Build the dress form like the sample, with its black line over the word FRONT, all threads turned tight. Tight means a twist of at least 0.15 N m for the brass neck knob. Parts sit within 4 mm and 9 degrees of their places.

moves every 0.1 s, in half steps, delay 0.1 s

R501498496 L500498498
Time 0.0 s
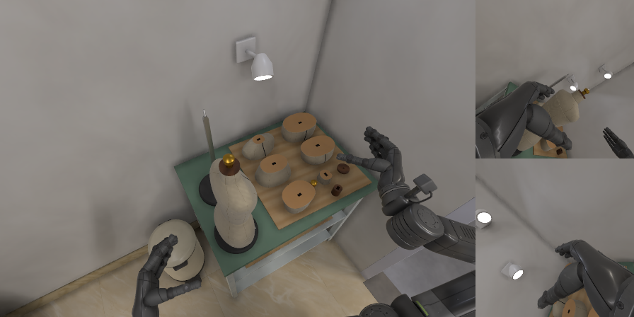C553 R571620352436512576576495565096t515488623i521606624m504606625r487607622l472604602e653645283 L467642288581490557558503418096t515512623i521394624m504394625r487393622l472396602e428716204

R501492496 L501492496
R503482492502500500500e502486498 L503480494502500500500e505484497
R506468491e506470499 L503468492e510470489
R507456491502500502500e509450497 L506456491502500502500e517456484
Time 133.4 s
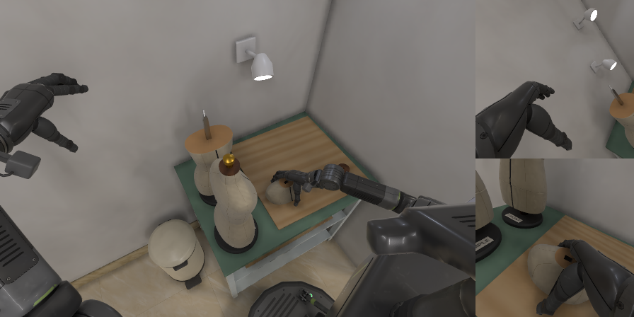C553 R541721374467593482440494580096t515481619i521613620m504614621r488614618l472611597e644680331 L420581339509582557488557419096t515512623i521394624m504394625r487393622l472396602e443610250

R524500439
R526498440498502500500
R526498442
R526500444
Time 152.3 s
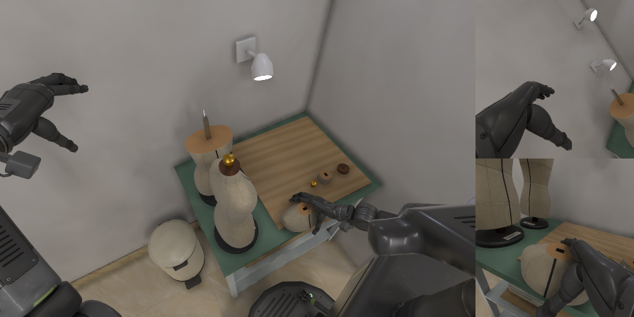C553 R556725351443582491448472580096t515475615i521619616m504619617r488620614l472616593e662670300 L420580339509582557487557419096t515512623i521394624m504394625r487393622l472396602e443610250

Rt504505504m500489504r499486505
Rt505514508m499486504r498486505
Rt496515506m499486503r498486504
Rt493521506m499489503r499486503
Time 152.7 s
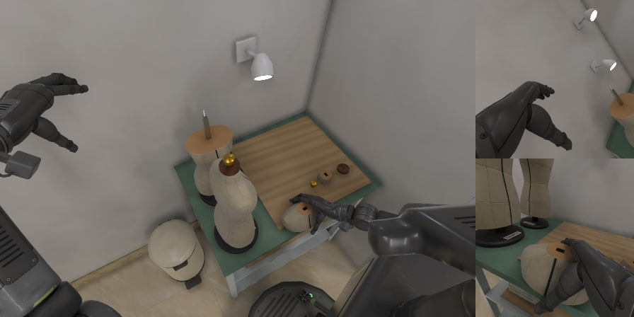C553 R556725351443582491447472580096t519482621i521619616m504607622r486607619l472616593e661670300 L420580339509582557487557419096t515512623i521394624m504394625r487393622l472396602e443610250

Rt494526505m500490503r500486502
Rt492532504m500488502r500486501
Rt488535503r500486501
Rt484536501
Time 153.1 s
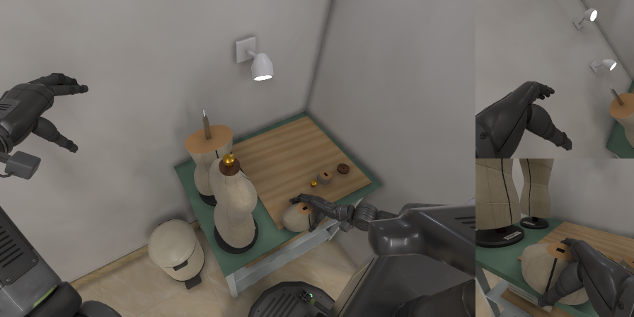C553 R556725351443582491448472580096t514490623i521619616m502605624r485601620l471616593e662670300 L420580339509582557487557419096t515512623i521394624m504394625r487393622l472396602e443610250

Rt481536500
Rt481537500m501487501
Rr501484502
hold
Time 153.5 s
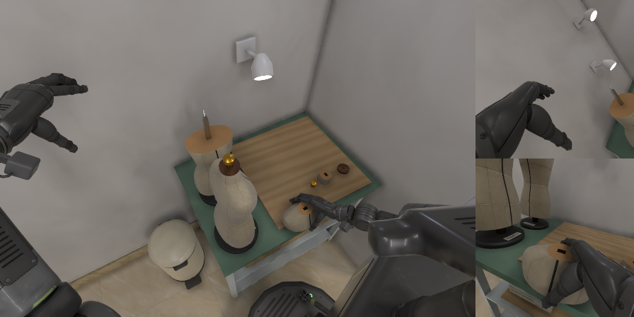C553 R556724351442581491448472581096t506490622i521619616m502605624r484603620l471617592e661670300 L420580339509582557488558419096t515512623i521394624m504394625r487393622l472396602e443610250

R502502500t507533505
R502490500t513532506
R500476500t515532505
R496464502t508530504
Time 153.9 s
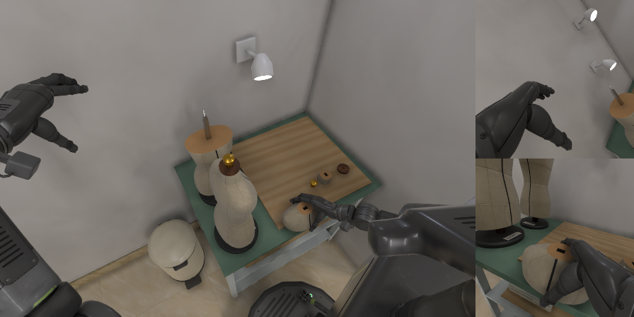C553 R556723351443582491448472581096t515491624i521619616m502606624r484602620l471617593e662670299 L420581339509582557488557419096t515512623i521394624m504394625r487393622l472396602e443610250

R496462506t492529503r502487501
R489466517t476529501i501499501m502487501r502488501
R482472529
R478478537t484530502
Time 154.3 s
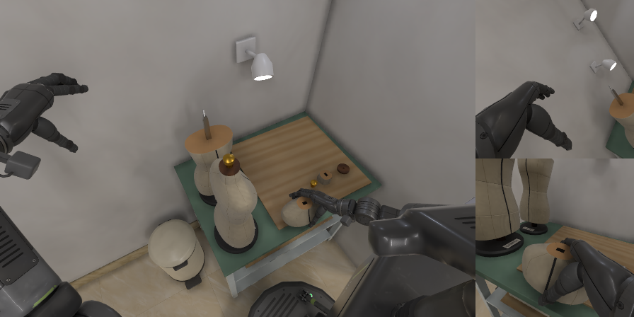C553 R554716353443582491448472580096t510491623i521619616m502606624r484603620l471616593e662669301 L420580339509582557487558419096t515512623i521394624m504394625r487393622l472396602e443610250

R475482539t498531504r502485502
R478484537t505532505m501487501r501484502l500499501
R480486531t507533505m500487501l501500500
R487492519t491514498m500496500
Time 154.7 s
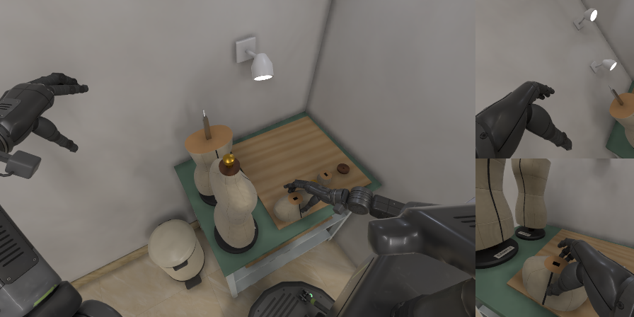C553 R550713361443582491447472580079t507513627i522618616m503595625r485592622l471616593e659672309 L420580339508582557487557419096t515512623i521394624m504394625r487393622l472396602e443610250

R495496508t484515496m500494500r501494500
R500498500t483517495m501492500r501492500
Rt489521495m501491500r501489500
Rt497516498m501493500r501491500
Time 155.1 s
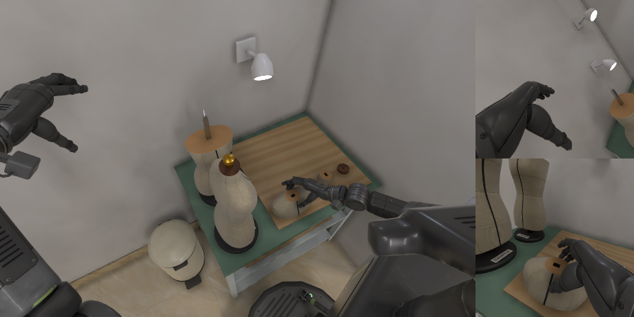C553 R548712363443581491448472581074t500517626i522618616m503594625r485592622l471617593e658673311 L420580339509582557487558419096t515512623i521394624m504394625r487393622l472396602e443610250

Rt500505500m500498500r500497500
Rt502499501i500501500m500501500r500501500l500501500
Rt501498500i500502499m500502500r500501500l500501499
Rt500498500i500503498m500502500r500502500l500502498
Rt500498500i500503497m500503500r500502500
Rt501491498i500506495m500507500r500507500l499504496
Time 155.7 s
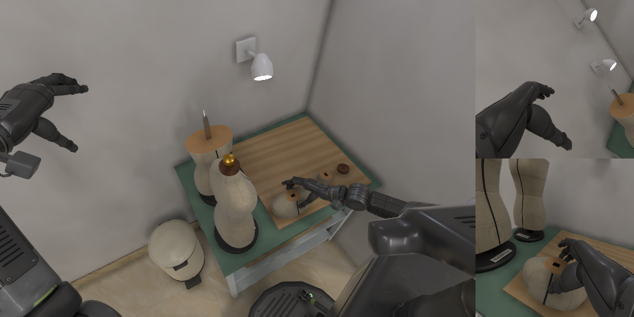C553 R549712363443582491447472580079t502514626i522620615m503596625r485594622l471617592e658673311 L420580339509582557488557419096t515512623i521394624m504394625r487393622l472396602e443610250

Rt507475495i500506495m500513498r501514499l500503497
Rt510473494i500503497m501515496r501517496
Rt510477495i499499501m501510497r502513496
Rt505488497i499497503l501499501
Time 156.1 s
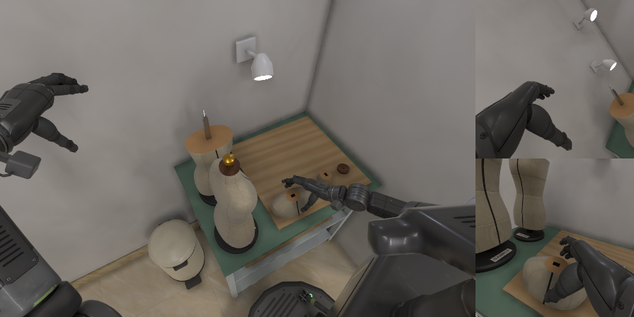C553 R549712363443582491448472580096t507494623i522626610m503609623r486608621l471621588e658673311 L420580339509582557487557419096t515512623i521394624m504394625r487393622l472396602e443610250

Rt502494498i500496503r501502499l501498503
Ri500495504l501496504
Rt502498499i500495503l501496504
Ri500495504l500497503
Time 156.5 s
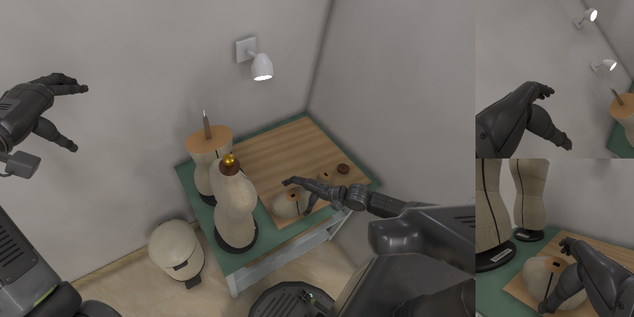C553 R549712363443582491448472580096t513482619i521622614m504613622r487614618l472618591e658673311 L420580339509582557487557419096t515512623i521394624m504394625r487393622l472396602e443610250

Ri500495503l500497502
Rt501500500i500495503l500497503
R496500502494498496500i500495503l500496503
R492500505491496491500
